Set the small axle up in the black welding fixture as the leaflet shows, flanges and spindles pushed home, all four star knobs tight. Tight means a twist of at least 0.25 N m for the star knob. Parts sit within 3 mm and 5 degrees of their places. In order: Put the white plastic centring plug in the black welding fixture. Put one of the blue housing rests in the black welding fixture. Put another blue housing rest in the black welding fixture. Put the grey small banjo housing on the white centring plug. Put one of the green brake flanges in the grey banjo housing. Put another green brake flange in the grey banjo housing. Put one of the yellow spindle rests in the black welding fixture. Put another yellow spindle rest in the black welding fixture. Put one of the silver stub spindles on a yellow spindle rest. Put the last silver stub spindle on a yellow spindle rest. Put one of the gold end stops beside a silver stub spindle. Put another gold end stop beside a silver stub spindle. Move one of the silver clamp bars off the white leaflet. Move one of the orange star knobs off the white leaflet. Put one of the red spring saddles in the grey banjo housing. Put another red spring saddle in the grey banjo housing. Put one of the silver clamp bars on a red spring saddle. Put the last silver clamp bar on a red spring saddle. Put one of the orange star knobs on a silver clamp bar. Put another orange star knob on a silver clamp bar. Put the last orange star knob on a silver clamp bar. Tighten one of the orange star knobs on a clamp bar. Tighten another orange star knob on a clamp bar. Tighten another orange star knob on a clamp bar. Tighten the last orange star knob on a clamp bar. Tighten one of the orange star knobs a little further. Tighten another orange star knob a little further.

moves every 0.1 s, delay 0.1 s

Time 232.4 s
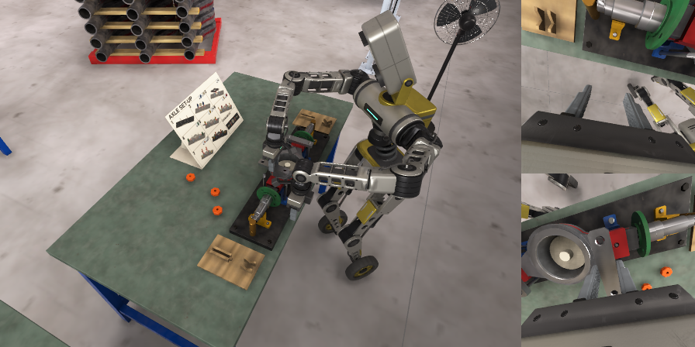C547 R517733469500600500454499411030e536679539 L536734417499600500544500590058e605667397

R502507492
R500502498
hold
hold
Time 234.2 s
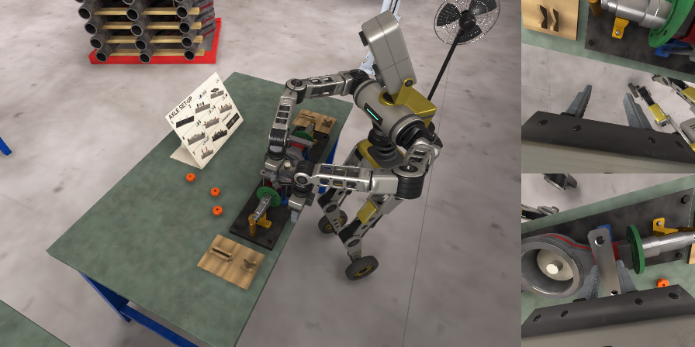C547 R518741464500600500456500410030e538683533 L536734415499600500544500590058e606668396

R500509500
R500507500
R500503500
R499502501500500500517
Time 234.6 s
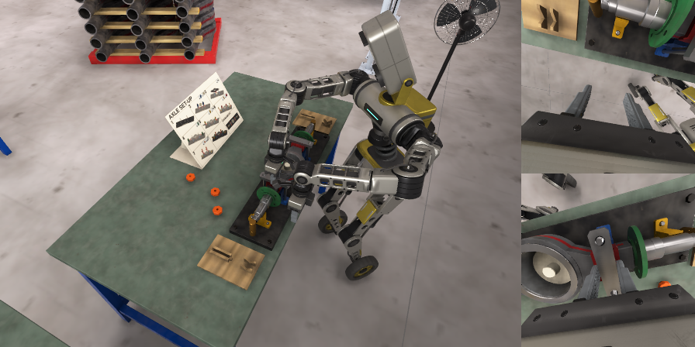C547 R518745464500600500456500410030e538685533 L536734415499600500544500590058e606668396

hold
R500501500
hold
hold
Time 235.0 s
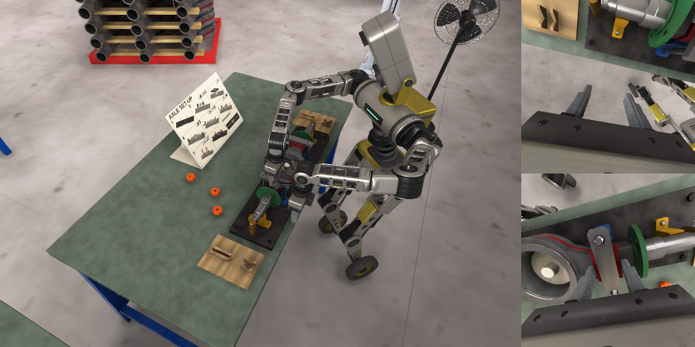C547 R518745464500600500456500410047e538685533 L536734415499600500544500590058e606668396

hold
R500490500500501500500
R501481504500504500500
R501480519500514500500
R502485536500524500500 L500500500
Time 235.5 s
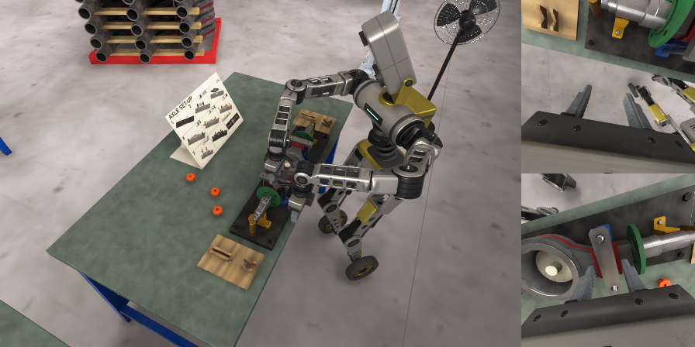C547 R518741464500600500454500411047e538683534 L536734415499600500544500590058e606668396

R501490546499529500500
R502495548500530500500
R503498549500530500500
R503499549500531500500
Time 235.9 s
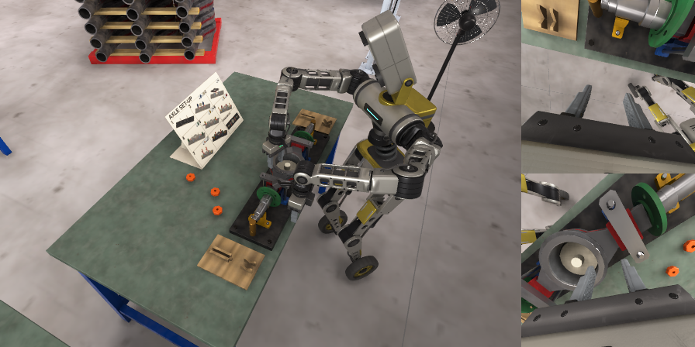C547 R518736483499600500423499437047e534680553 L536734415499600500544500590058e606668396

R502499550500531499500
R502499549501530499500
R503499549501530500500
R503499549501531500500
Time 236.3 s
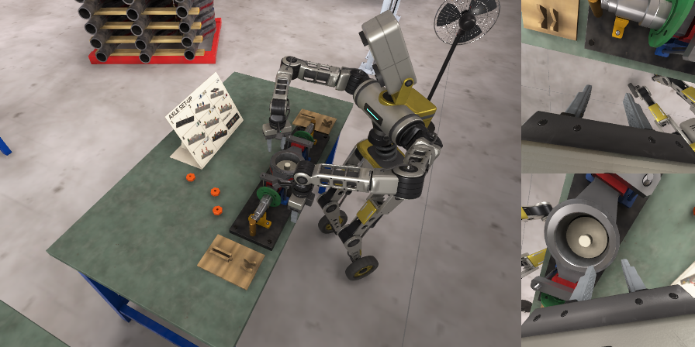C547 R519736504499600500402499478047e535679575 L536734415499600500544500590058e606668396

R502499549500531499500
R502499549500530499500e520499542
R502499548500530500500
R503499548500530500500
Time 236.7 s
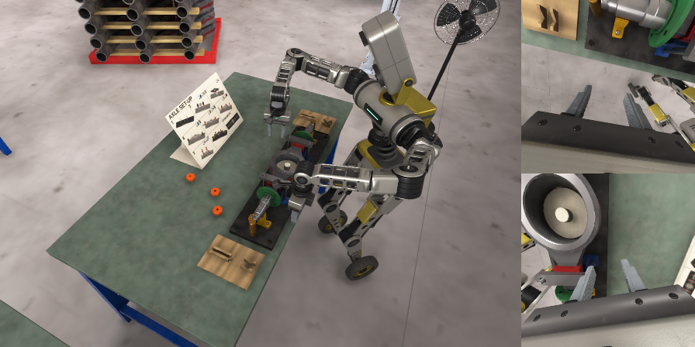C547 R520735526500600500403500525047e542679595 L536734415499600500544500590058e606668396

R503499548501529500500
R502498546501528499500
R502499536500523499500
R501500525500516500500
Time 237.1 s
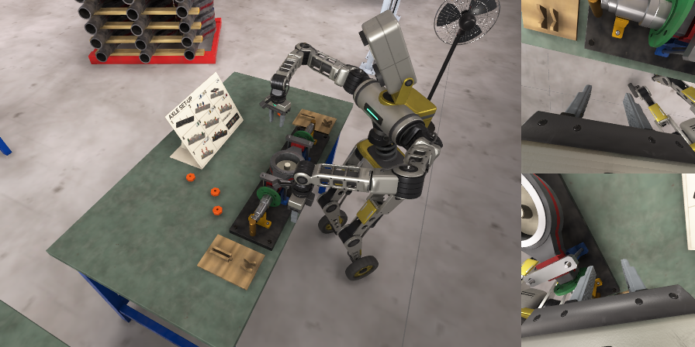C547 R521735547500600500424500565047e554682611 L536734415499600500544500590058e606668396

R501500513501508500500
hold
hold
hold
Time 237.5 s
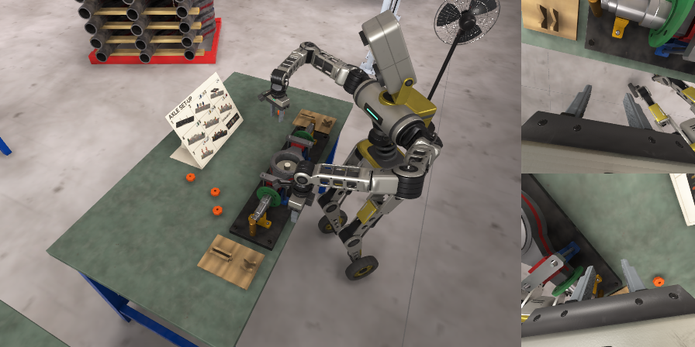C547 R522734554500600500435500576047e559683616 L536734415499600500544500590058e606668396

B498500501
B490500511
B476499527
L503499499 B462498544
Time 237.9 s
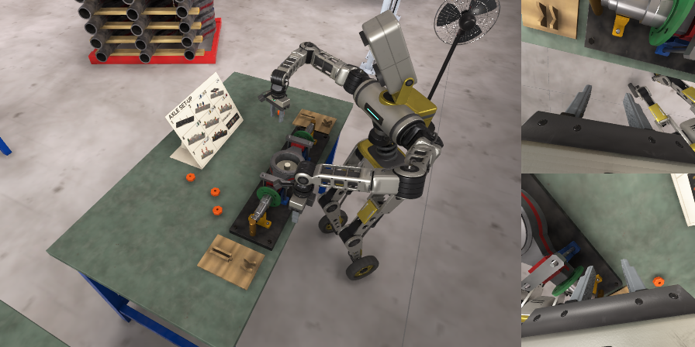C547 R522735553500600501434500575047e559683615 L538735414499600500543500590058e608668397

R502498500 B452498554
R501499499 L502499500 B449498557
B454498552
B465498540
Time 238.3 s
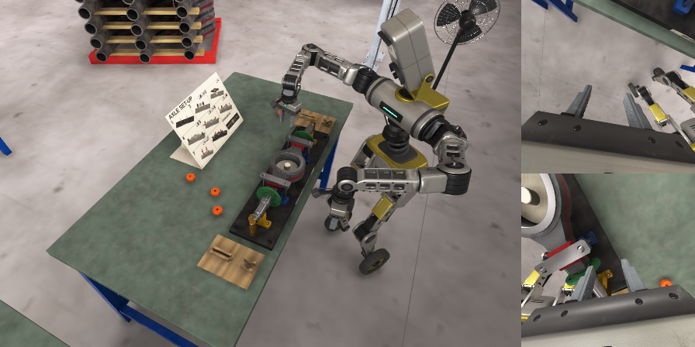C547 R535734543500600501423499564047e561683609 L573734408499600500529500596058e644668401

R498501501 B481499522
L497501500 B498500508
B512500507
B523500517
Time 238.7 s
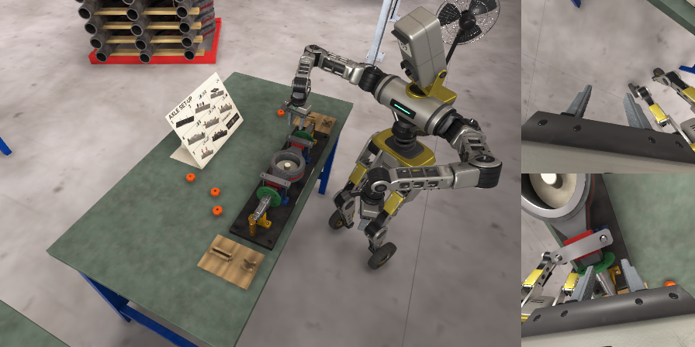C547 R542734538499600500418499557047e561683605 L590734407499600500521501598058e662668405

B532501528
B541502536
L500501499 B549502543
L500501499 B555502550
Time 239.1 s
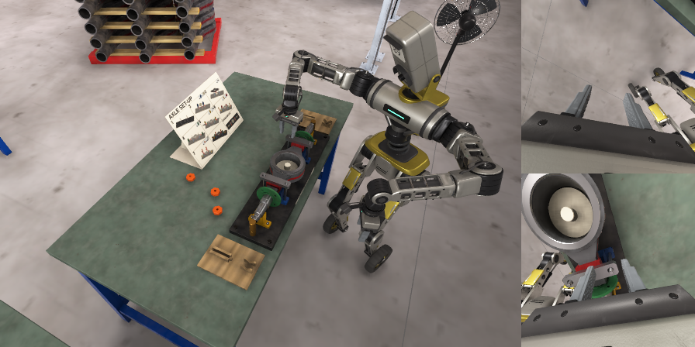C547 R531734521500600500414499551047e546683591 L589734394499600500513500599058e661668398

B560503554
R500500499 B564504557
B565504558
B565503558
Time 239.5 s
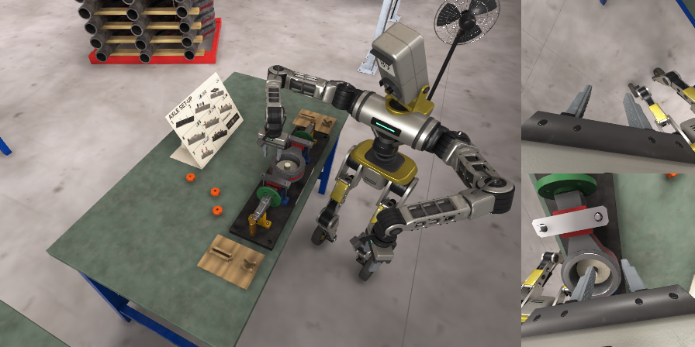C547 R513734482500600500407499536047e517683554 L591734366499600500497500600058e661668382

L501500500 B563503556
B558503552
B552503547
B546502541
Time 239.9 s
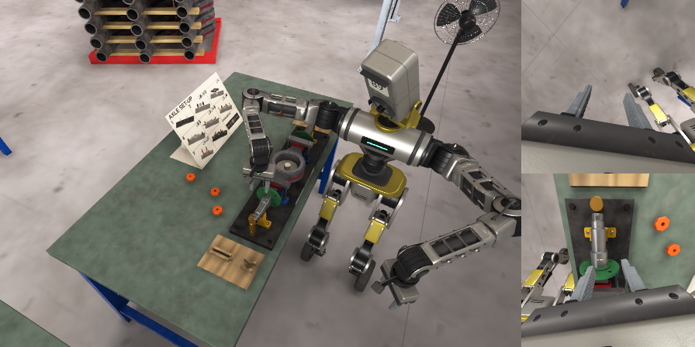C547 R501735438500600501402500520047e492683510 L598735338499600500480500598058e665668366

L500499501 B538501533
B528501524
L499499501 B517500515
R501499503
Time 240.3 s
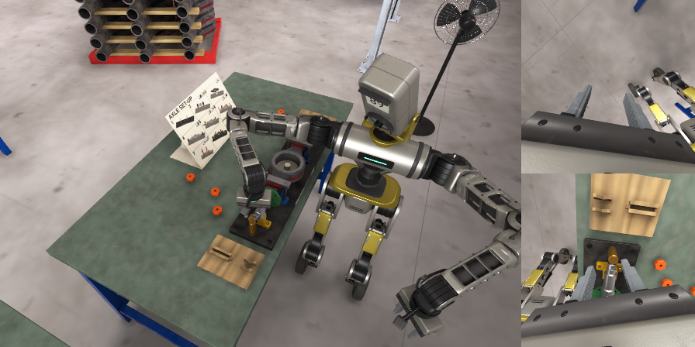C547 R498735409500600501400500509047e481683478 L605735320499600500469500595058e668668355

hold
hold
L500500500
hold
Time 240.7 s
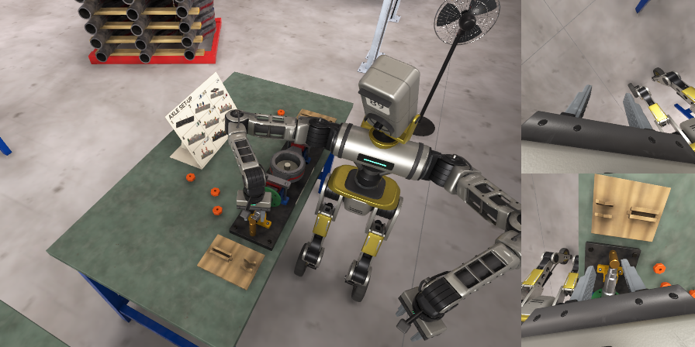C547 R498734409499600500400499508047e481683479 L605734320499600500469500595058e668668355

hold
hold
R493503508500505500524
R485506518500511500500
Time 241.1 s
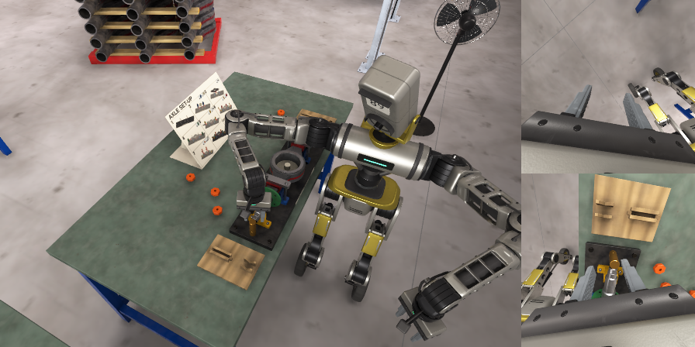C547 R497734409499600500400499509052e481683479 L605734320499600500469500595058e668668355

R476510528500517500500
R469513534500521500500
R467514537500523500500
R466514538500523500500
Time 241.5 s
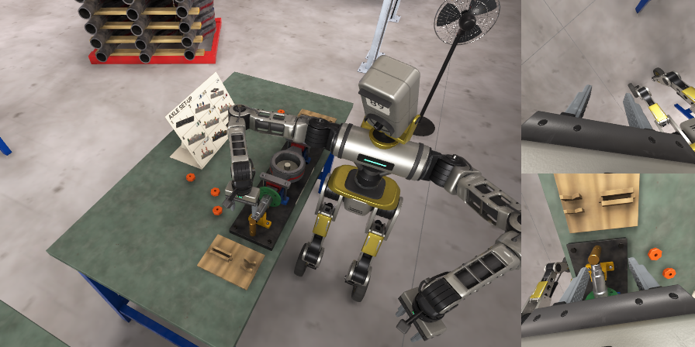C547 R486739422500600500407500536071e483686492 L605734320499600500469500595058e668668355

R466513539500523500500
R467513539500524500500
R467514538500524501500
R466514538500523501500e514506521
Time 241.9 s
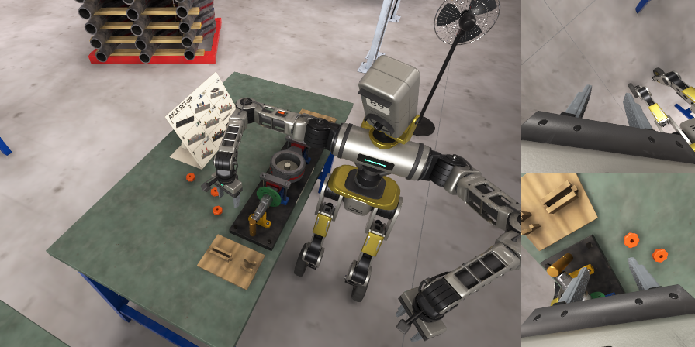C547 R471745439500600500426500567071e489689507 L605734320499600500469500595058e668668355

R466513538500523500500e512506518
R466514538500523500500e510505514
R466514539501523500500
R467514539500523500500
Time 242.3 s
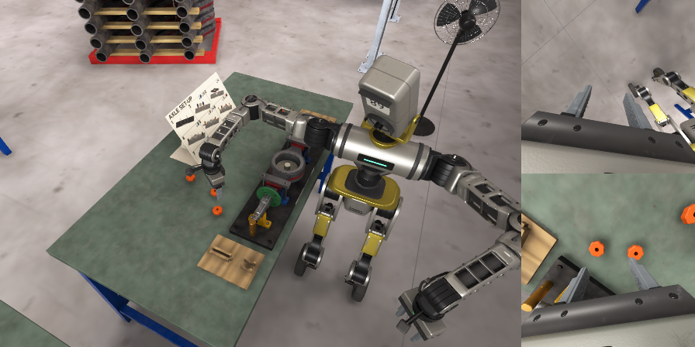C547 R455752456500600500454500589071e494691516 L605734320499600500469500595058e668667355

R467514538500524501500
R466513538500524501500
R466513538500523500500
R466514538501523500500e495501493
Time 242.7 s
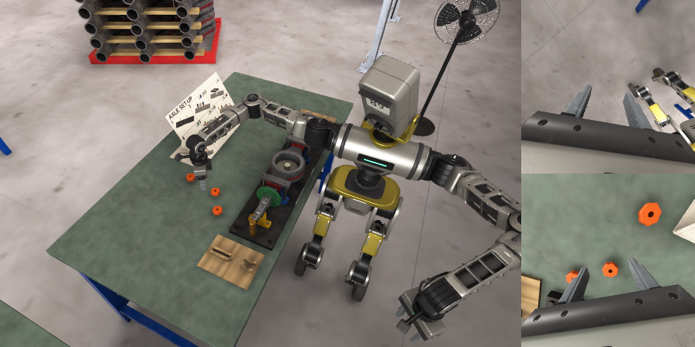C547 R440758473500600499489501599071e496691518 L605734320499600500469500595058e668668355

R467514537501523501500e493503490
R468513535500522501500
R474510528500518501500
R481507521500513500500
